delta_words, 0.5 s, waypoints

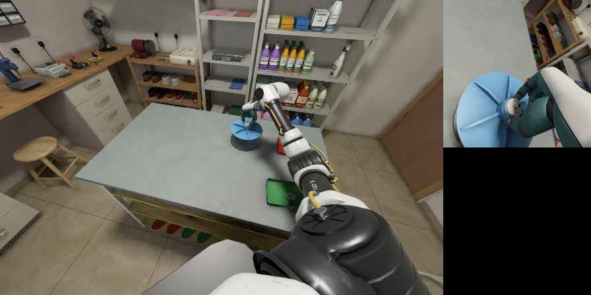R 138 492 640, 1 100 0, -71 1 70, 13, tips 17 27 124, 16 66 125, 7 45 63, -10 41 57, -21 41 51. Base. Head -33 45. Camera 1460, 1 73 69, 100 -1 0

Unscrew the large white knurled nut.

R left 1 up 1 away 2 ccw 31 tipleft 1 close 13t499526491i504474490m500500500r500501499l500501499 B500500500
